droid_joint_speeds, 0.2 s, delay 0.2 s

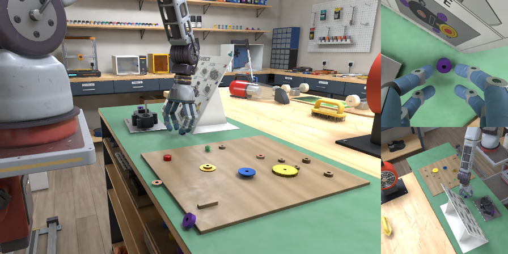R joints -35 47 107 1 34 94, 626 290 29, -12 -7 -99, 50 -87 0, 30, tips 18 -23 146, 18 23 147, -18 23 146, -18 -23 146. Torso joints 520. Base. Camera 288 -566 289, 39 88 -27, 91 -41 0

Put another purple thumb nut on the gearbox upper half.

[0.00, 0.01, 0.00, 0.00, 0.00, 0.00, 0.76, 0.000, 0.000, 0.000, 0.000, 0.000, 0.000, 0.000, 0.000, 0.000, 0.000, 0.000, 0.000, 0.000, 0.000, 0.000, 0.00]
